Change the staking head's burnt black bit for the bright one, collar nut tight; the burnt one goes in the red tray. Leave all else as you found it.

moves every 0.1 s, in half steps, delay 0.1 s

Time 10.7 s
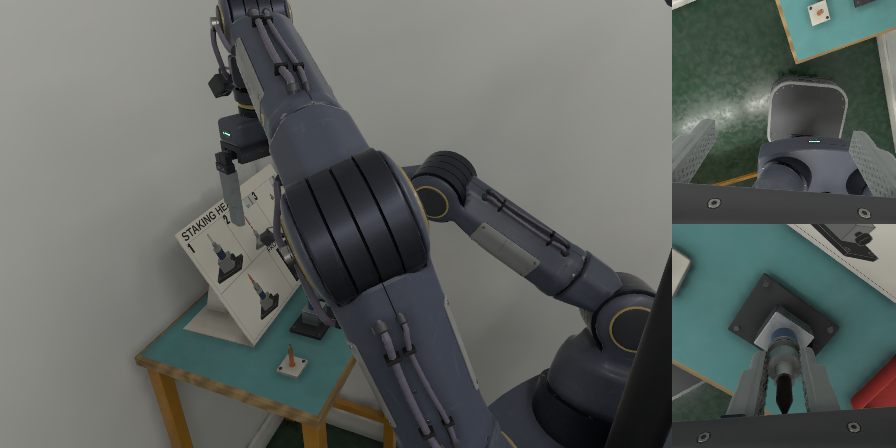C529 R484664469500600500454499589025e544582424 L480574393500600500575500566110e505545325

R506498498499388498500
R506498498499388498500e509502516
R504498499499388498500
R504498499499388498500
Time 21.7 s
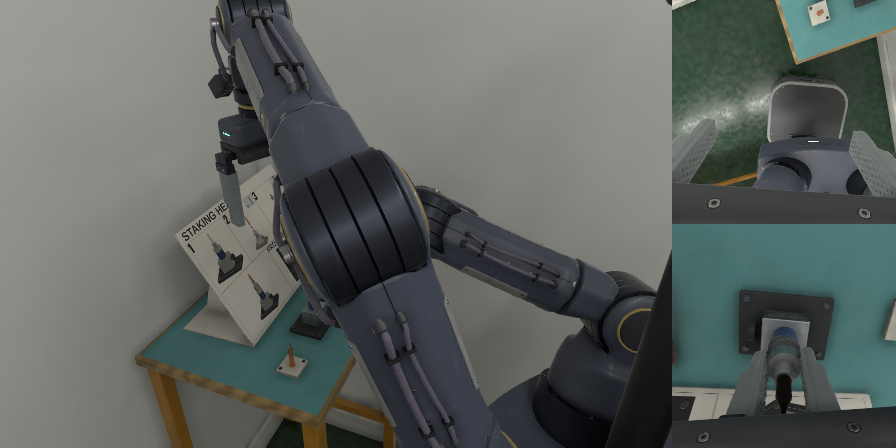C529 R484664469500600500488500401025e534590410 L480574393500600500575500566110e504545325

R503498498500392500500
R503498498500388500500
R503498498499388498500
R503498498499386498500
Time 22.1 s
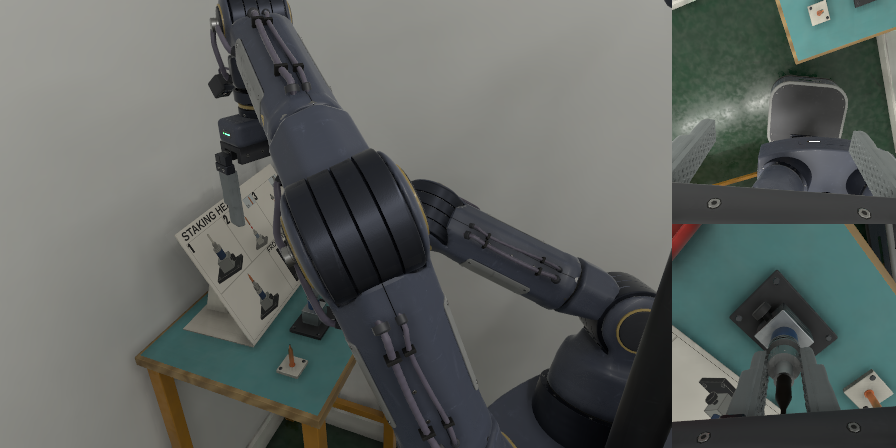C529 R484664469500600501563501422025e536588412 L480574393500600500575500566110e504545325

R503498498499384498500e506494513
R503498498497386499500
R503498498497386499500
R503498498499388498500
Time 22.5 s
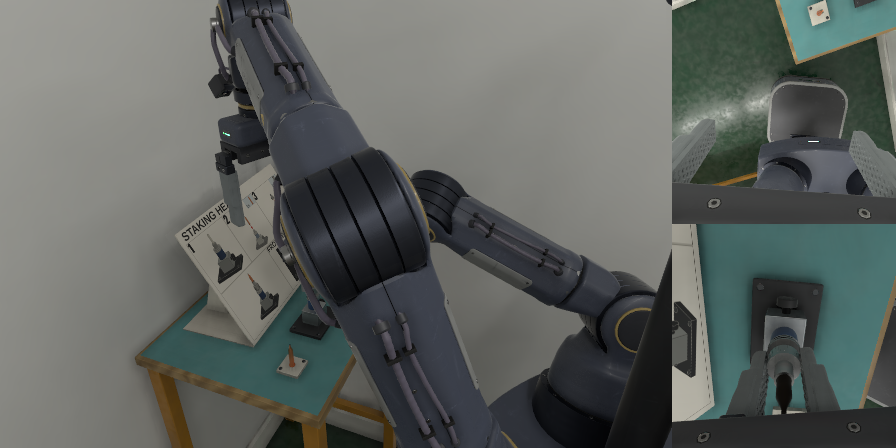C529 R484664469500600500600500495025e538586415 L480574393500600500575500566110e504545325

R503498498500386500500
R505498497500388500500e509492513
R505498497499386498500
R505498497499384498500
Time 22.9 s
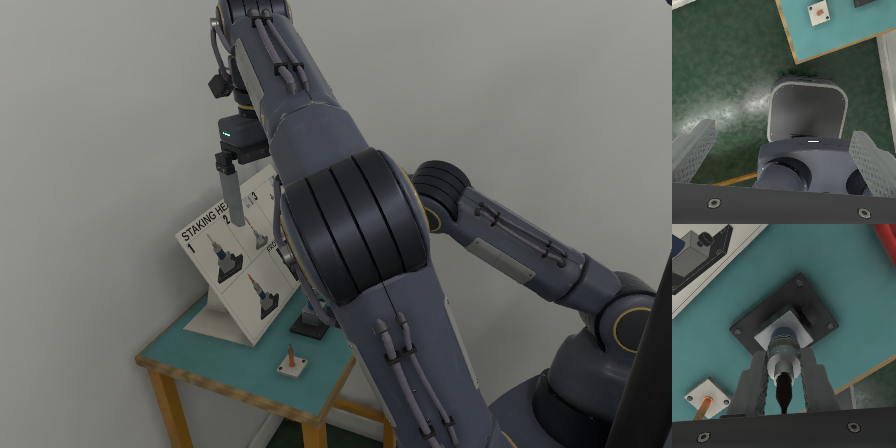C529 R484664469499600501570500571025e540584418 L480574393500600500575500566110e504545325

R505498497499388498500
R505498497499388498500
R505498497499388498500e509500516
R505498497499386498500
